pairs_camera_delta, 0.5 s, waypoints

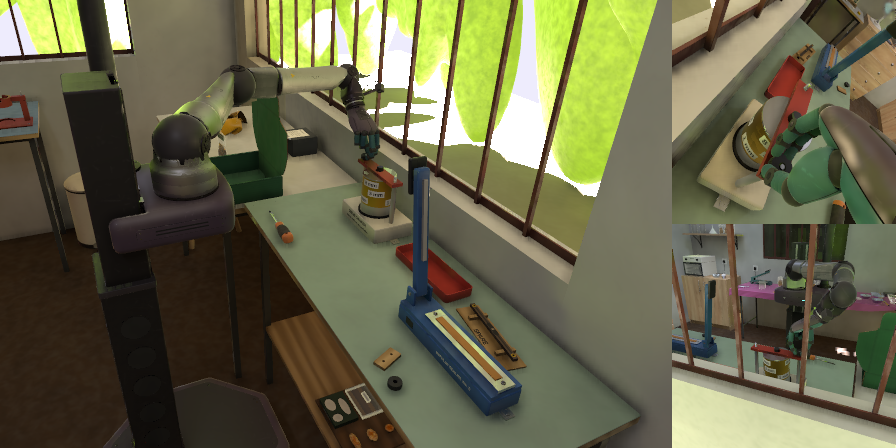R 95 -213 1589, -1 87 49, 45 45 -77, 14, tips 26 33 123, 24 60 124, 6 65 125, -10 43 56, -22 42 51. Base. Camera 803, 3 -87 -50

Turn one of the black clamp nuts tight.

position x=-4 y=+0 z=-1 rotation rx=+0.0 ry=+11.8 rz=+7.3 grip=-14 thumb thumb_x=-7 thumb_y=+22 thumb_z=-7 index index_x=-3 index_y=-11 index_z=-4 middle middle_x=-1 middle_y=-16 middle_z=-5 ring ring_x=+0 ring_y=+0 ring_z=+0 little little_x=+1 little_y=+0 little_z=+0 | base forward=+0 left=+0 turn_left=+0.0
